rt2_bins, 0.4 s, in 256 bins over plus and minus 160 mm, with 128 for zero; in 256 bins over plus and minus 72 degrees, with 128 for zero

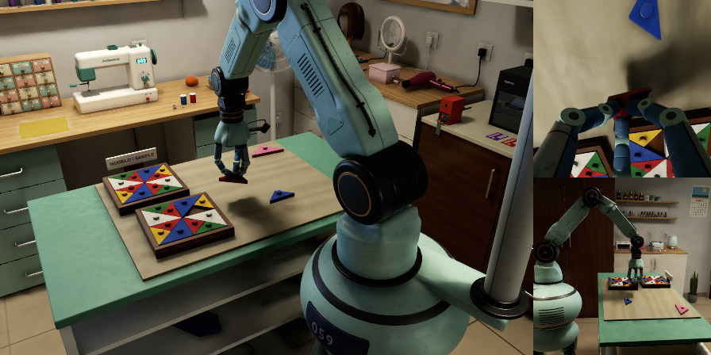R -96 -495 95, 0 0 -100, 84 55 0, 10, tips 0 -12 147, 12 7 146, -11 7 146. Base. Camera 592 374 672, -60 -65 -48, -73 68 -1

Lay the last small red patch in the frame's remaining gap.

0 208 134 125 128 128 179 255 128 128 128 128 128 128 128 128 128 128 128 128
